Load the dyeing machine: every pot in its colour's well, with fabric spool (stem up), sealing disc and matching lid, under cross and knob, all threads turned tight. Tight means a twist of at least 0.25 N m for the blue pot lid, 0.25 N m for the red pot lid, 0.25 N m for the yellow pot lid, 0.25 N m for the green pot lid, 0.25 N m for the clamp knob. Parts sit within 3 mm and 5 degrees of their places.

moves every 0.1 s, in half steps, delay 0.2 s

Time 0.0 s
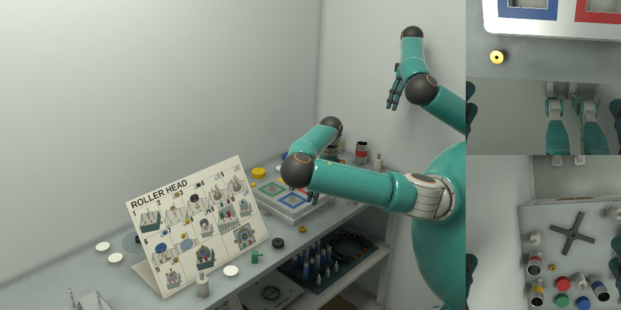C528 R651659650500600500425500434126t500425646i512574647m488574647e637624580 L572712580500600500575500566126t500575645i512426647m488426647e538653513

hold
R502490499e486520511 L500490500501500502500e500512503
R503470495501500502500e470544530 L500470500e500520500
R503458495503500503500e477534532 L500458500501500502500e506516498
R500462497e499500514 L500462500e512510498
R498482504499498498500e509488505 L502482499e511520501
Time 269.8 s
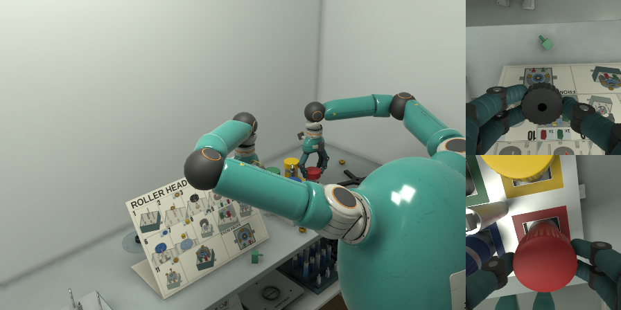C528 R564711618499600503593500536049t500467645i512533646m488533646e639652617 L504692545500600500419500441029t500524645i512477646m488478646e481628473

R500498500502616501500t500522494i500482496m500482496
R499498502502616501500
R499498502500618500500t500521494i500483496m500483496
R499498502500618500500
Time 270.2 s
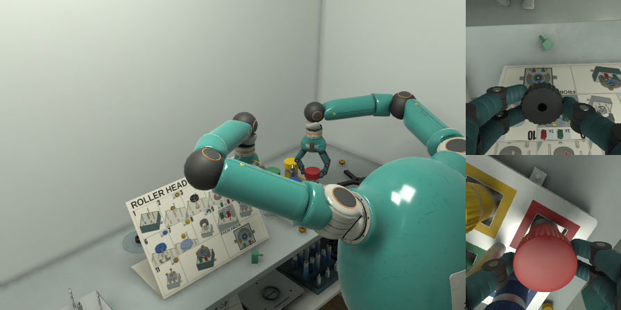C528 R564711618499600503587502451049t500467645i512533646m488533646e639651617 L504692545500600500419500441029t500524645i512477646m488478646e481628473

R500500500502616501500t500520495m500483497
R502500501502616501500e504486498
R502500501502616501500
R499500502502612501500
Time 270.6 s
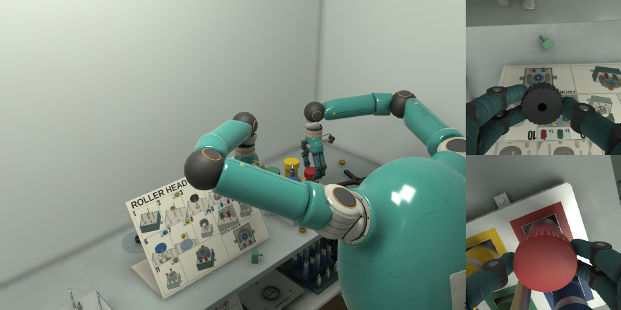C528 R564711618499600502518502402049t500467645i512533646m488533646e639650617 L504692545500600500419500441029t500524645i512477646m488478646e481628473

R499500502500594500500
R501500503500574500500
R500500500500556500500i500484497m500484497
R500500500501542498500
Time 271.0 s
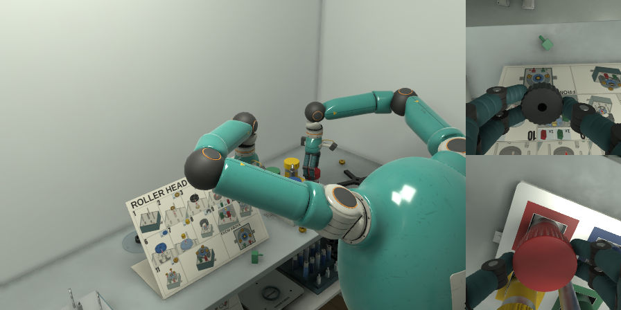C528 R564711618499600502446501416049t500467645i512533646m488533646e639648617 L504692545500600500419500441029t500524645i512477646m488478646e481628473

R500500500501530498500
R502500501500520500500
R503498499500512500500
hold
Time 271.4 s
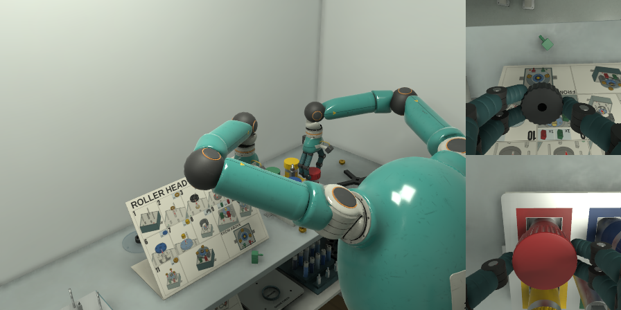C528 R564711618499600502426500433049t500467645i512534647m488533647e639648617 L504692545500600500419500441029t500524645i512477646m488478646e481628473

Rt500519495m500486497
hold
R501500498500506500500m500487497
R503500499500512500500
R504500498500518500500i500484496
